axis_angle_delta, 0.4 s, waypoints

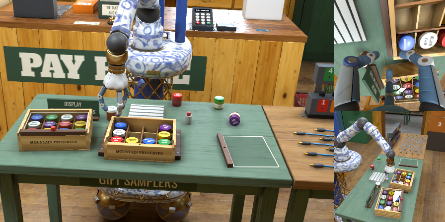R 572 -83 96, -2 -4 -100, 80 -60 0, 53, tips 0 -34 147, 30 17 147, -30 17 147. Base. Camera 1962 109 760, -90 0 -43, -2 100 4

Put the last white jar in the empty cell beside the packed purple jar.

position: -5.4 -1.5 0.0; rotation: 0.02 -0.03 -1.00 37.0; gripper: 5.3; thumb: 0.0 0.0 0.0; index: 0.0 0.0 0.0; middle: 0.0 0.0 0.0
base: 0.0 0.0 0.0
